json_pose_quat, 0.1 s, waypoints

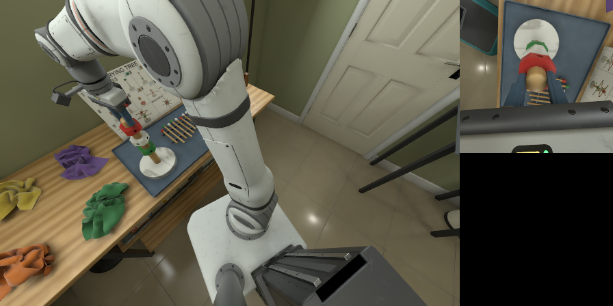R 483 247 301, 0 0 -100, 80 60 0, 31. Base. Camera -14 117 673, 48 -26 -84, -47 -88 0
{"arm": {"position": [0.483, 0.247, 0.301], "rotation": [0.000, 0.447, 0.895, -0.001], "gripper": 0.031}, "base": [0.000, 0.000, 0.000]}

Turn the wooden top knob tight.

{"arm": {"position": [0.483, 0.247, 0.302], "rotation": [0.000, 0.521, 0.853, -0.001], "gripper": 0.002}}
